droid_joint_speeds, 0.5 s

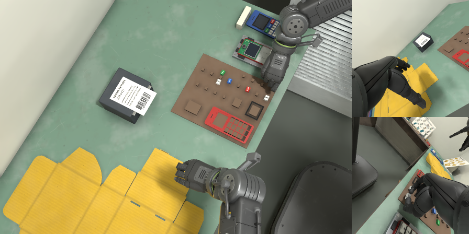R joints 88 59 -112 103 124 -47 -72, 442 -187 837, 0 3 -100, -8 100 3, 4, tips 15 27 91, 16 50 92, 5 37 58, -8 34 51, -18 33 47. L joints 119 55 -114 127 67 -69 78, 484 176 1011, 0 0 -100, -100 0 0, 81, tips 13 10 103, 18 -89 104, 3 -90 105, -11 -90 102, -24 -88 86. Torso joints 686. Camera 378 309 2010, 22 -22 -95, -88 -47 -9

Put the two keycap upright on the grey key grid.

[-0.14, -0.01, 0.21, -0.54, 0.29, -0.27, -0.36, 1.00, 0.000, 0.000, 0.000, 0.000, 0.000, 0.000, 0.000, 0.000, 0.000, 0.000, 0.000, 0.000, 0.000, 0.000, 0.000, 0.00, 0.00, 0.00, 0.00, 0.00, 0.00, 0.00, 0.00, 0.000, 0.000, 0.000, 0.000, 0.000, 0.000, 0.000, 0.000, 0.000, 0.000, 0.000, 0.000, 0.000, 0.000, 0.000, 0.000]
